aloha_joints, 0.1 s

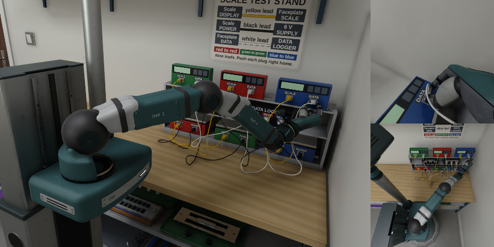R joints -51 73 55 -60 106, 566 677 289, -3 89 46, 100 2 3, 2, tips 15 34 124, 17 58 126, 7 45 63. Torso joints 638. Base. Camera 536 -458 584, -38 85 -37, 90 43 5
[-0.897, 1.272, 0.957, -1.053, 1.854, 0.03, 0.015, 0.034, 0.124, 0.017, 0.058, 0.126, 0.007, 0.045, 0.063, 0.638, 0.000, 0.000, 0.000]

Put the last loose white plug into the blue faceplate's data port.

[-0.904, 1.276, 0.947, -1.039, 1.846, 0.00, 0.018, 0.062, 0.112, 0.021, 0.030, 0.112, 0.007, 0.046, 0.064, 0.638, 0.000, 0.000, 0.000]
